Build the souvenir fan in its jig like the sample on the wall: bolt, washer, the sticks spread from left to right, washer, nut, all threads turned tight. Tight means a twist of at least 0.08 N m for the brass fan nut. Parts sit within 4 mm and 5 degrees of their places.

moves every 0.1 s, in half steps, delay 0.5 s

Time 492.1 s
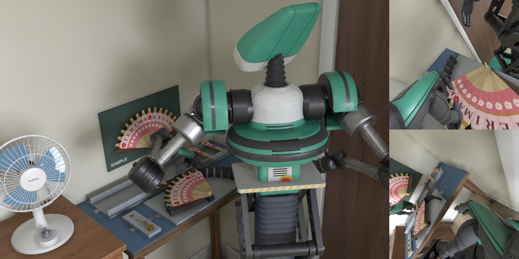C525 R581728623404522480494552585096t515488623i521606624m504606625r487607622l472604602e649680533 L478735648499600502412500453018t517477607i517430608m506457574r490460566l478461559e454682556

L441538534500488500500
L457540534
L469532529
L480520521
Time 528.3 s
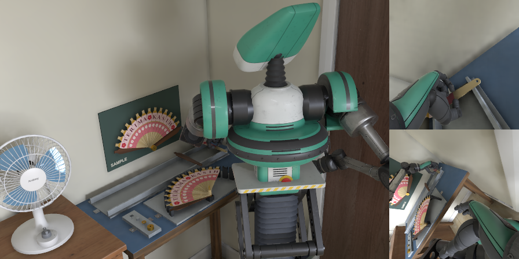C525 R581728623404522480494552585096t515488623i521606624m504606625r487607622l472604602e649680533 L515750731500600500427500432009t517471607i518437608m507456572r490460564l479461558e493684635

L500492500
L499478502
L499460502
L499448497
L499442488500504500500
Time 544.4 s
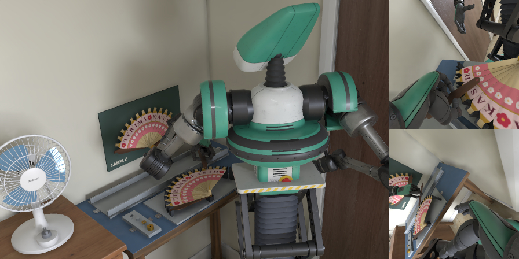C525 R581728623404522480494552585096t515488623i521606624m504606625r487607622l472604602e649680533 L502734667499600500400499499009t518471607i518437608m506456568r490459561l478460555e458692590

L533502438498538499500
L532502440498538499500
L527504451500532500500
L521508461500526500500
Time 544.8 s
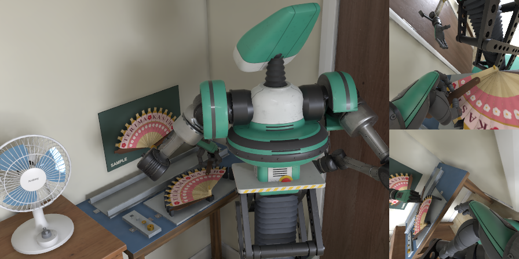C525 R581728623404522480494552585096t515488623i521606624m504606625r487607622l472604602e649680533 L509735653500600501404499528009t518471607i518437608m506456568r490459561l478460555e457691586

L513508475498516499500
L507508488498508499500
hold
hold
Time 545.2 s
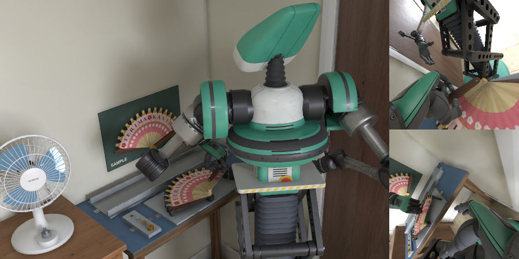C525 R581728623404522480494552585096t515488623i521606624m504606625r487607622l472604602e649680533 L515735640500600500416499554009t518471607i518437608m506456568r490459561l478460555e456690585

hold
hold
hold
hold
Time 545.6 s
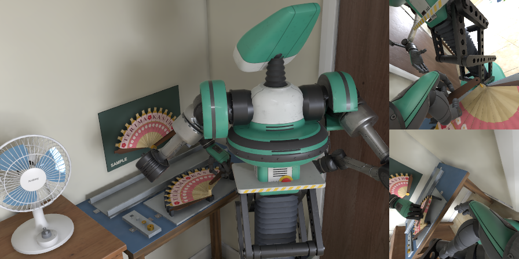C525 R581728623404522480494552585096t515488623i521606624m504606625r487607622l472604602e649680533 L517737638500600500419500558009t518471607i518437608m506456568r490459561l478460555e456691585

hold
L499504502
L496506503499502502500
L494508503
L493510505501502503500
L495512504
L499514502
L500512500
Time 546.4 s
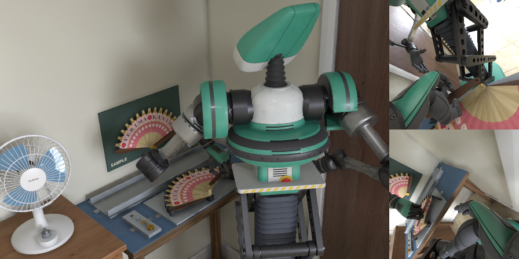C525 R581728622404522480494552585096t515488623i521606624m504606625r487607622l472604602e649680533 L516737638499600499419500559009t518471607i518437608m506456568r490459561l478460555e456691585

L500508500
hold
hold
hold
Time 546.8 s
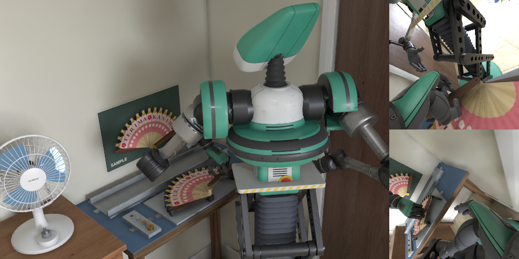C525 R581728623404522480494552585096t515488623i521606624m504606625r487607622l472604602e649680533 L515739639498600500419499559009t518471607i518437608m506456568r490459561l478460555e457691586

L500504500
L500506500497502501500
L500508500
L500508500t500499499i500502500
Li500501500
Lt500501500i500499500
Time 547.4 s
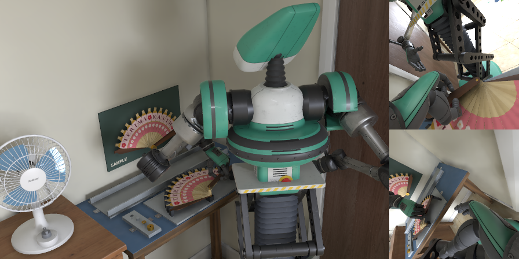C525 R581728623404522480494552585096t515488623i521606624m504606625r487607622l472604602e649680533 L515740639498600500419499559009t518471607i518437608m506456568r490459561l478460555e457691586

Lt500502500i500499499
Lt500503500i500498499
Lt499505501i499494500m500500502r500500502l500500501
Lt499504500m500500504r500501503l500500502
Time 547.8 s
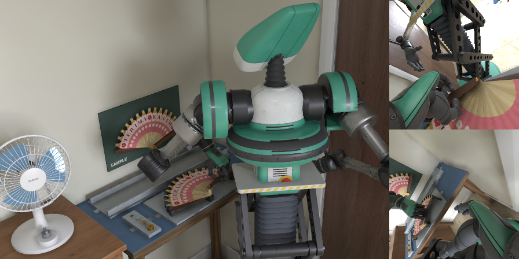C525 R581728623404522480494552585096t515488623i521606624m504606625r487607622l472604602e649680533 L515742639498600499420499560009t518470606i518437608m506456568r490459561l478460555e457692586

Lm500500504
Lm500500503r500500502l500500502
Lm500500502r500500502
hold
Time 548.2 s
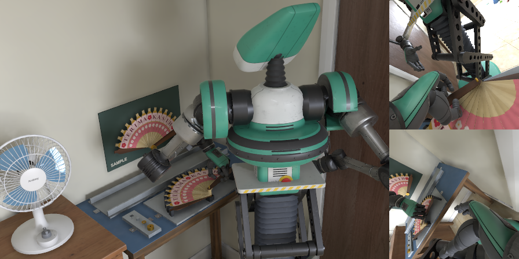C525 R581728623404522480494552585096t515488623i521606624m504606625r487607622l472604602e649680533 L515742639498600499420499560014t518474607i517434608m506456569r490459561l478460555e457692586

Ll501501502
hold
L500500500
L500492500
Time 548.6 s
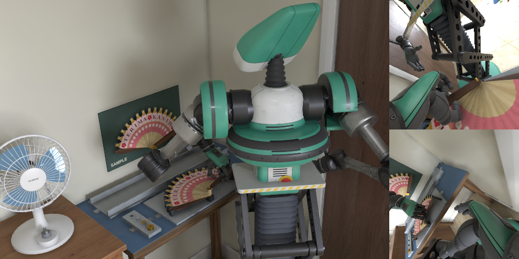C525 R581728623404522480494552585096t515488623i521606624m504606625r487607622l472604602e649680533 L515742639498600499420499560018t517476606i517430608m506456574r490460565l478460558e457692586

L500484500
L500472500
L500466500
L500468500e499498502
L499476502
L500488500
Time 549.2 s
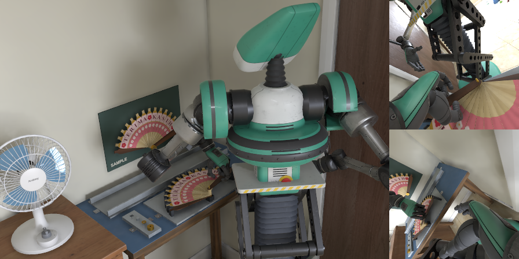C525 R581728623404522480494552585096t515488623i521606624m504606625r487607622l472604602e649680533 L515740639498600499420499560018t517476606i517430608m506456574r490460566l479461560e457691586

hold
hold
hold
B496500503
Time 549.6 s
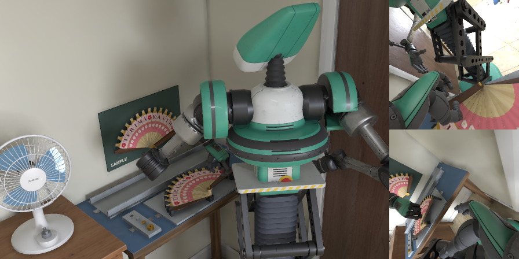C525 R581728623404522480494552585096t515488623i521606624m504606625r487607622l472604602e649680533 L515734639498600499420499560018t517476606i517430608m506456574r490460566l479461560e457690587

B484500513
B467501526
B453501537
B447500542
B450500541
B460500533
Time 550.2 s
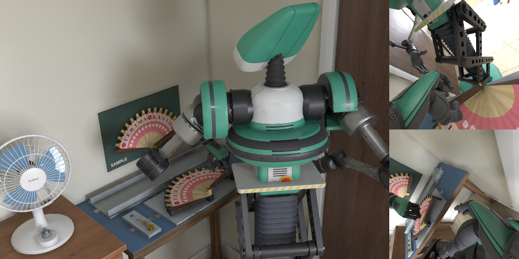C525 R581728622405522479494552585096t515488623i521606624m504606625r487607622l472604602e650680532 L515734638498600498420499559018t517476606i517430608m506456574r490460566l479461560e456690583

B476500520
hold
hold
hold
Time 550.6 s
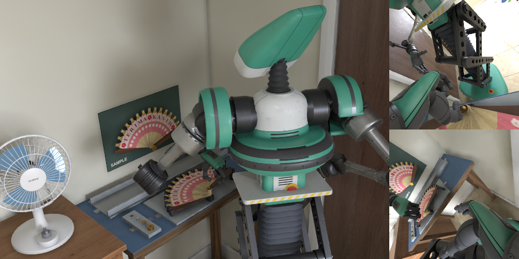C525 R577728604407522469485552584096t515488623i521606624m504606625r487607622l472604602e656680522 L509733612498600499414499551018t517476606i517430608m506456574r490460566l479461560e457690551

hold
hold
hold
hold
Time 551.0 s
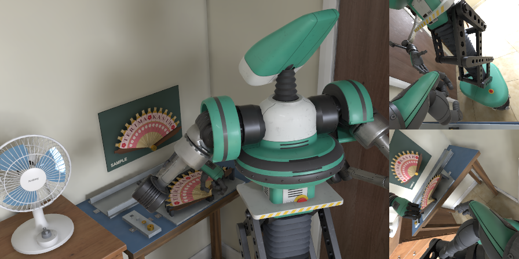C525 R576728596409522465481552583096t515488623i521606624m504606625r487607622l472604602e658680519 L508733601498600499411499546018t517476606i517430608m506456574r490460566l479461560e458690541

hold
hold
hold
L492500497500496500500
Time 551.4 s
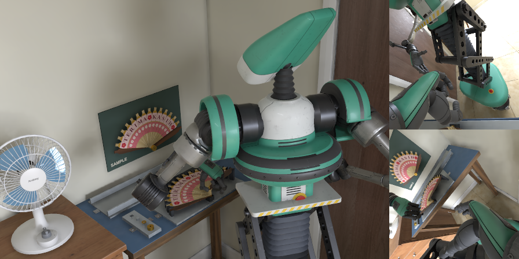C525 R576728596409522465481552583096t515488623i521606624m504606625r487607622l472604602e658680519 L508733602498600498411499546018t517476606i517430608m506456574r490460566l479461560e458690541

L481502495500490500500
L463504492500482500500
L449506488500474500500t500499500
L432506483500466500500
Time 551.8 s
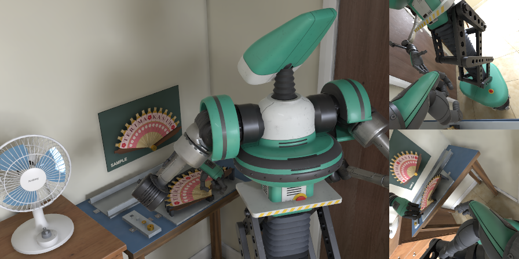C525 R576728597409522465481552583096t515488623i521606624m504606625r487607622l472604602e658680519 L508733602498600498411499546018t517476606i517430608m506456574r490460566l479461560e458690541

L426506481502462501500
L422506480502460501500
L422508480502460501500i500501500e500472437
L422508483500460500500
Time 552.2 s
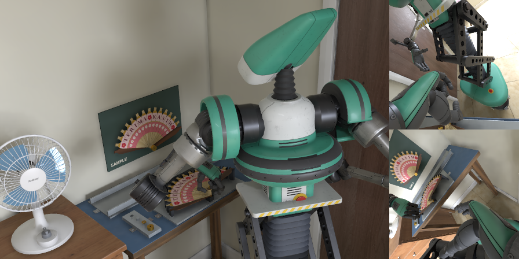C525 R576728597409522465481552583096t515488623i521606624m504606625r487607622l472604602e658680519 L503734601498600498407499538018t517476606i517430608m506456574r490460566l479461560e455687535

L423508482500460500500
L423506482499460502500t500499500
L423508482499460502500t500500499i500501500
L423508482500462503500t500499500
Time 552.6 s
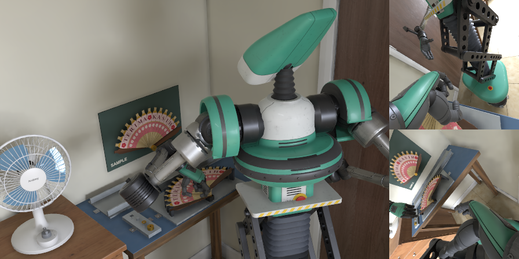C525 R576728597409522465481552583096t515488623i521606624m504606625r487607622l472604602e658680519 L488735598499600499401499512017t517476606i517430608m506456574r490460566l479461560e452678522

L423508482502462501500t500500501
L423506482500460500500t500499501
L423506482499460502500t500501500
L426508481499462502500t500499500
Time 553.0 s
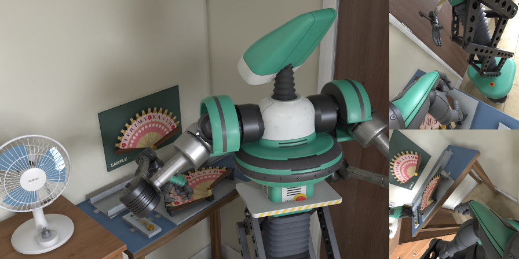C525 R576728597409522465481552583096t515488623i521606624m504606625r487607622l472604602e658680519 L470736594500600499402500479016t517475606i517431608m506456574r490460566l479461560e456677512

L431512482500464503500
L443520486502470501500t500499500
L457530490500478500500
L475536496499488502500
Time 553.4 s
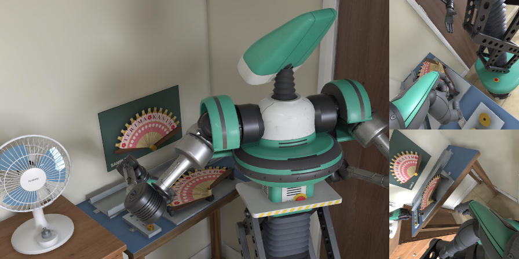C525 R576728597409522465481552583096t515488623i521606624m504606625r487607622l472604602e658680519 L456737591501600499410500455015t517475607i517432608m506456574r490460566l479461560e460678506

L488538499499494502500
L497532500
L501522498
hold
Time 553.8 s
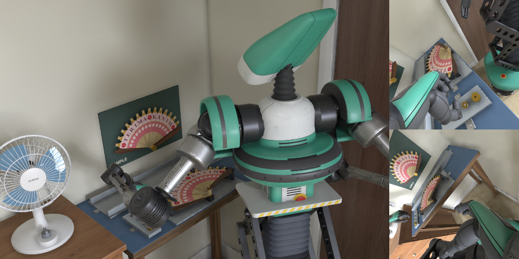C525 R576728597409522465481552583096t515488623i521606624m504606625r487607622l472604602e658680519 L442740588501600500424501436015t517474607i517432608m506456574r490460566l479461560e463680505

L500504500
hold
hold
hold
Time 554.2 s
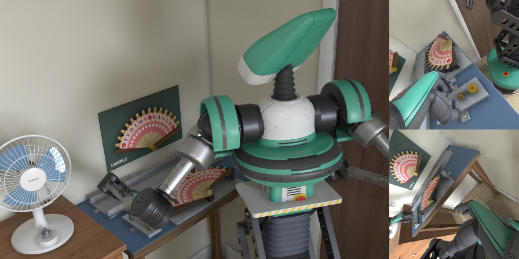C525 R576728597409522465481552583096t515488623i521606624m504606625r487607622l472604602e658680519 L440747588500600500426500432015t517474607i517432608m506456574r490460566l479461560e463682506

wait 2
L504504498
L507508498
L507516498
L507518498
L504516498
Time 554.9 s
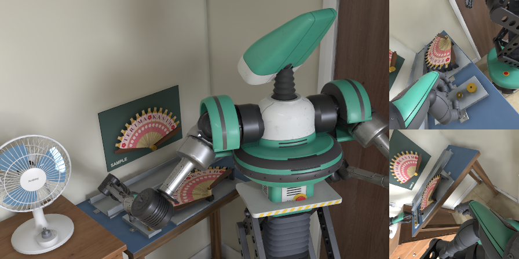C525 R576728597409522465481552583096t515488623i521606624m504606625r487607622l472604602e658680519 L440748588500600500426500432015t517474607i517432608m506456574r490460566l479461560e464682506

L501512498
hold
hold
hold
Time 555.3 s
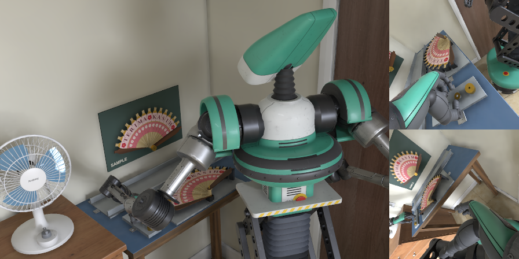C525 R576728597409522465481552583096t515488623i521606624m504606625r487607622l472604602e658680519 L441751587500600500426500432015t517474607i517432608m506456574r490460566l479461560e464683506

Lt501496500i501505500
hold
Lt500496500i500505500
Li500505500
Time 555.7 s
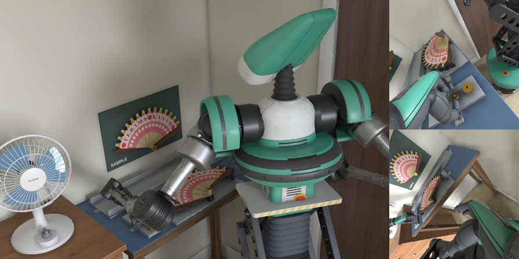C525 R576728597409522465481552583096t515488623i521606624m504606625r487607622l472604602e658680519 L441752587500600500426500432015t517474607i517432608m506456574r490460566l479461560e465683506

Lt500498500i501505500
Lt500498500i501506500
Lt500497500i500506500
Lt500499498i500502498l500500499
Lm500500498r500500498l500500498
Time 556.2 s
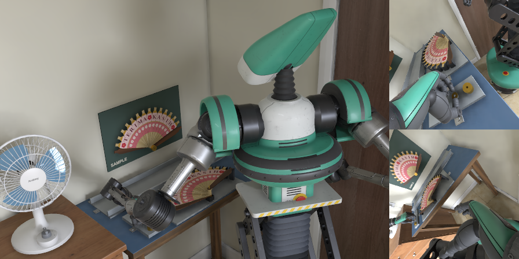C525 R576728597409522465481552583096t515488623i521606624m504606625r487607622l472604602e658680519 L441752587500600500426500432007t517469607i518438608m506456574r490460566l479461560e465683506

Lm500500497r500500497l500500497
Lm500500497
Lm500500497r499500497l500499498
hold
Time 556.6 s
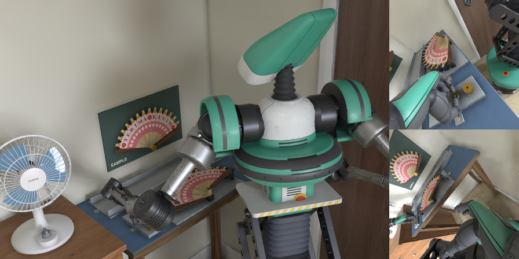C525 R576728597409522465481552583096t515488623i521606624m504606625r487607622l472604602e658680519 L441752587500600500426500432005t517469607i518441609m506456574r490460566l479461560e465683506

L500496500
L500490500
L500476500
L499460502
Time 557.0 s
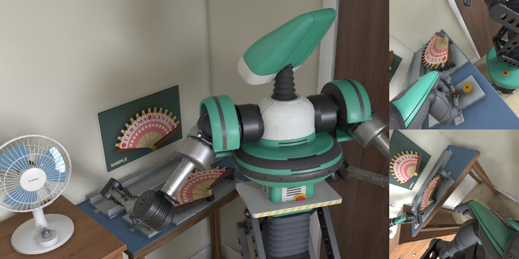C525 R576728597409522465481552583096t515488623i521606624m504606625r487607622l472604602e658680519 L441752587500600500426500432005t517469606i518440608m506456570r490460562l478460556e465683506

L500446503
L506440505e494480485
L520446513500500500500
L538458526
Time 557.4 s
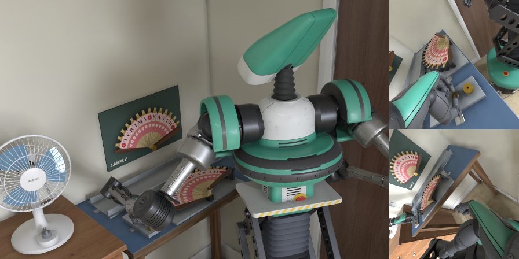C525 R576728597409522465481552583096t515488623i521606624m504606625r487607622l472604602e658680519 L441749587500600500426500432005t517469606i518440608m506456569r490460561l478460556e465683505

L557474541
L575488553
L588496560
L594500562
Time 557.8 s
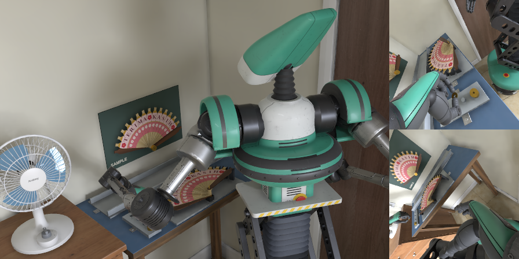C525 R576728597409522465481552583096t515488623i521606624m504606625r487607622l472604602e658680519 L443738588500600500426500432005t517469606i518440608m506456569r490460561l478460556e464679503

L595502563
L595502563
L596500566
L596500566
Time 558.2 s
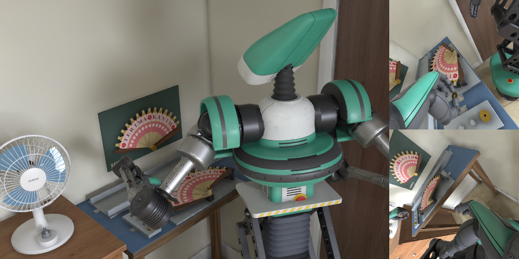C525 R576728597409522465481552583096t515488623i521606624m504606625r487607622l472604602e658680519 L460734599500600499426499432005t517469606i518440608m506456569r490460561l478460556e463680505

L595502563
L594502562
L585504557
L570508546
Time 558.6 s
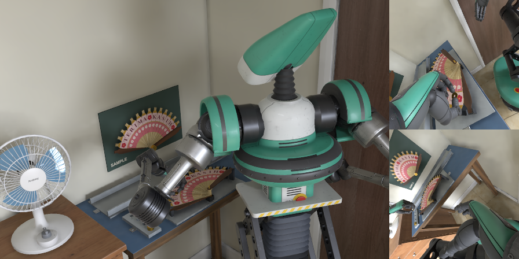C525 R576728597409522465481552583096t515488623i521606624m504606625r487607622l472604602e658680519 L478735610500600499426499432005t517469606i518440608m506456569r490460561l478460556e460684513

L548510532
L527510518
L512508507
hold
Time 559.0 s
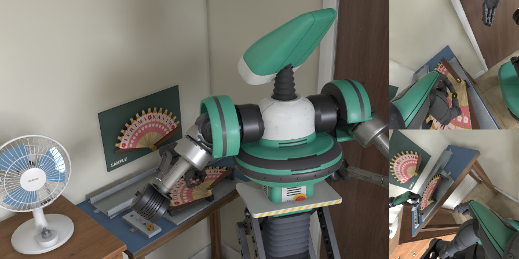C525 R576728597409522465481552583096t515488623i521606624m504606625r487607622l472604602e658680519 L496735622500600499426499432005t517469606i518440608m506456569r490460561l478460556e461690526

hold
hold
L500500500500502500500
hold
